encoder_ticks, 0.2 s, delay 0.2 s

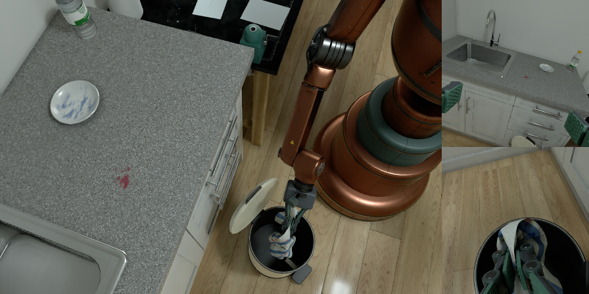R joints 3 13 -10 46 -143 5 -23, 501 -278 481, 68 1 -74, 4 -100 2, 4. L joints 68 50 -38 82 -55 61 -50, 625 10 1321, 12 -93 -36, -99 -11 -4, 138. Torso joints 461. Camera 754 -343 1747, -34 -19 -92, -34 94 -6
2087,2195,1933,2574,426,2100,1785,4,2821,2622,1613,2977,1419,2739,1475,138,461

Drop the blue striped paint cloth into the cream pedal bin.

2149,2208,1846,2444,461,2026,1846,0,2820,2622,1613,2976,1420,2739,1474,138,461
